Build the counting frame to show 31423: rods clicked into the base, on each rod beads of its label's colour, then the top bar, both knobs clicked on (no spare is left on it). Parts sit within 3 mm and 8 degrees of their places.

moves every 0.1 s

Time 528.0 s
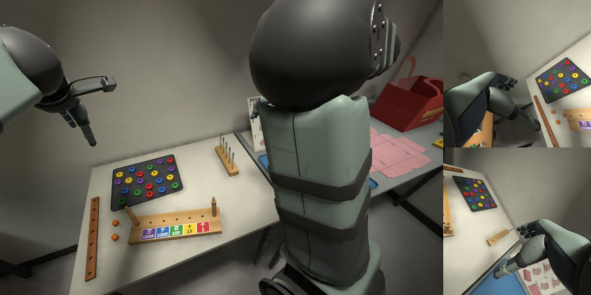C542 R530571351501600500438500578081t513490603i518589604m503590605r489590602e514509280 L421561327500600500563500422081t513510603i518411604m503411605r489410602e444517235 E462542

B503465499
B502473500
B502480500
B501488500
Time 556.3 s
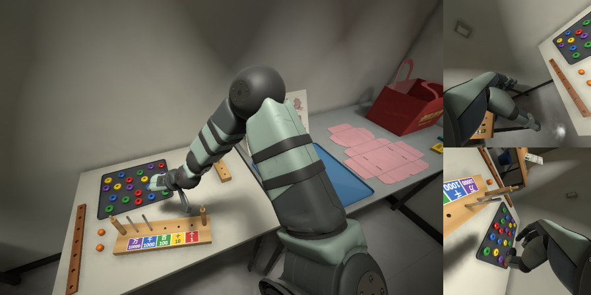C542 R449634341490589545400491498009t514524591i514555592m506536561r491533553e516533315 L366600274500600500572500431081t513510603i518411604m503411605r489410602e407520197 E462542

R532496543500512500500m500501502
R533497544500514500500r500500501
R533498544500514500500
R533498543500513500500
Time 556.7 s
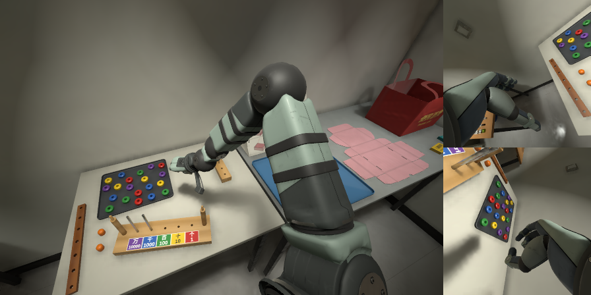C542 R463633360499589546402490517010t514524591i514555592m506537562r491534555e525533319 L366600274500600500572500431081t513510603i518411604m503411605r489410602e407520197 E462542

R532499543500513500500e516507508
R532499543500513500500e515509509
R532500543500512500500e512510508
R533501544501511499500e510512509
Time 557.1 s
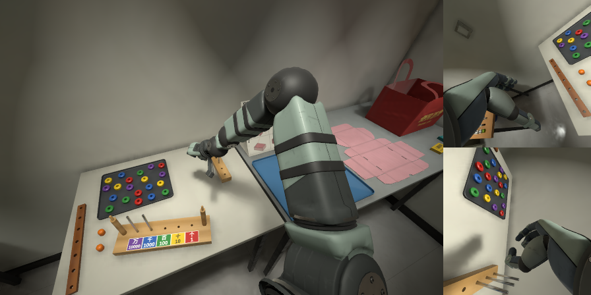C542 R476632379508589545407490535010t514524591i514555592m506537562r491534555e531536322 L366600274500600500572500431081t513510603i518411604m503411605r489410602e407520197 E462542

R533501543501511499500
R533502543500509500500
R532505541500506500500
R527507535501504500500
